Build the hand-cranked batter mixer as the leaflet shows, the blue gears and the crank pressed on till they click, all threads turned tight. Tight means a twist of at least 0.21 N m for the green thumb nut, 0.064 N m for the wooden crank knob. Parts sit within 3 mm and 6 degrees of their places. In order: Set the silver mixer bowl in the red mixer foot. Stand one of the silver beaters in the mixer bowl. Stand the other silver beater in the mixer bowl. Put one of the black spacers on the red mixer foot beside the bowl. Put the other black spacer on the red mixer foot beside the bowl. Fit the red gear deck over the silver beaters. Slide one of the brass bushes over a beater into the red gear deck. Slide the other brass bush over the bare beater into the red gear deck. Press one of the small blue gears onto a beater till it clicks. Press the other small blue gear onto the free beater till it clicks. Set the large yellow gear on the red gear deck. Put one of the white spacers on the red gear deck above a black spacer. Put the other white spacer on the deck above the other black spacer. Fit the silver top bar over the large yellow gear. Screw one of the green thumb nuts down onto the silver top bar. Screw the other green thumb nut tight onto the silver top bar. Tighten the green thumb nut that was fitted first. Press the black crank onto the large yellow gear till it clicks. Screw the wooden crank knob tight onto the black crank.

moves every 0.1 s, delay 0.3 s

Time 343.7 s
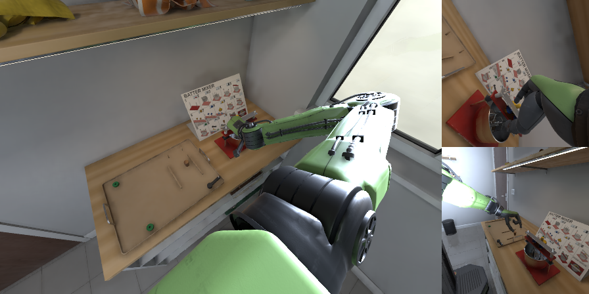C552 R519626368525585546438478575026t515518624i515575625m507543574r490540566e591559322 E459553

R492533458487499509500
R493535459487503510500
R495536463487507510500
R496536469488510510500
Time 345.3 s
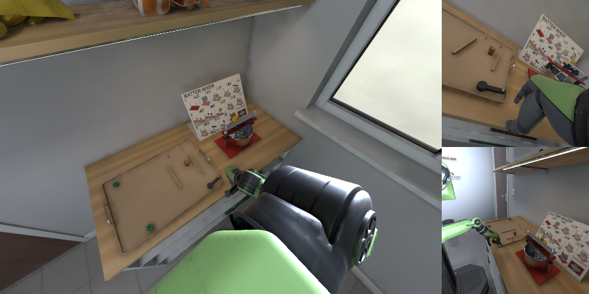C552 R512669327500600500464500593026t515518624i515575625m507543574r490540566e585614266 E459553

B500500514
B500500525
R499500500 B500500536
B500500545
B500500553
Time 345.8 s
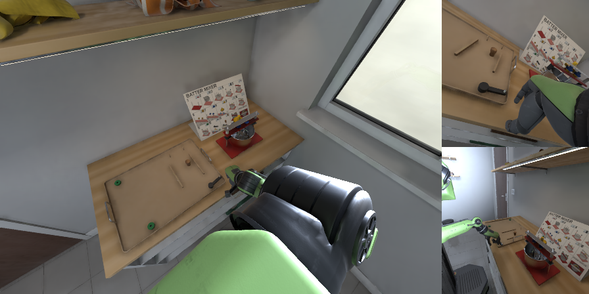C552 R512669327500600500463500593026t515518624i515575625m507543574r490540566e585614265 E459553

B500500560
R499500500 B500500567
B500500574
B500500579
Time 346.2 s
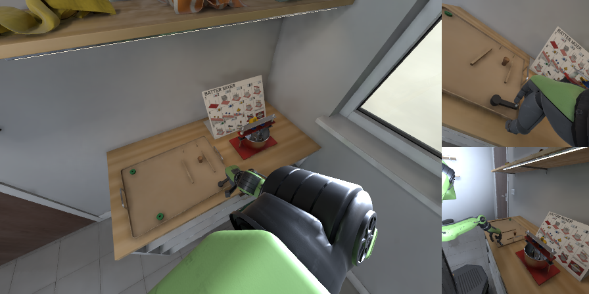C552 R512669327500600500463500593026t515518624i515575625m507543574r490540566e586614264 E459553

B500500582
B500500585
B500500587
B500500587
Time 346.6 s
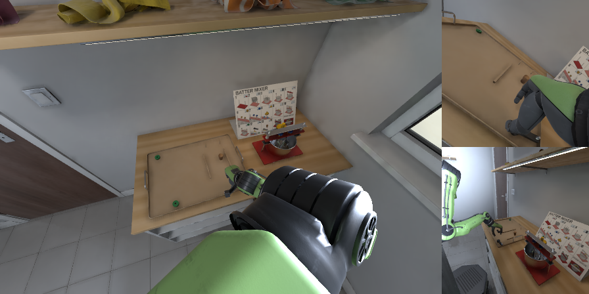C552 R512669327500600500463500593026t515518624i515575625m507543574r490540566e586614264 E459553

B500500586
B500500584
B500500581
B500500576
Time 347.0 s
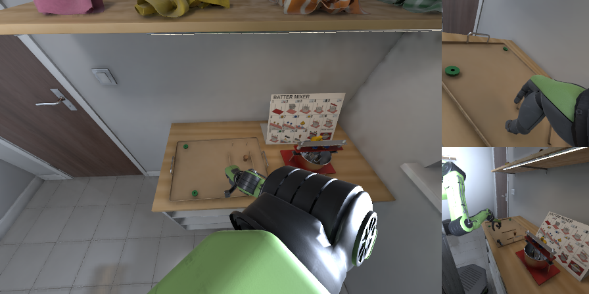C552 R512669327500600500463500593026t515518624i515575625m507543574r490540566e586614263 E459553

B500500570
B500500563
B500500556
B500500548
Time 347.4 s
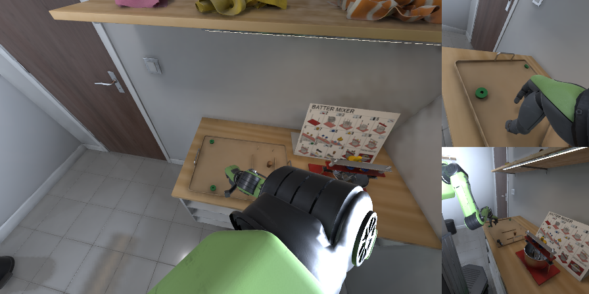C552 R512669327500600500463500593026t515518624i515575625m507543574r490540566e585615264 E459553

B500500539
B500500529
R501500500 B500500519
B500500509
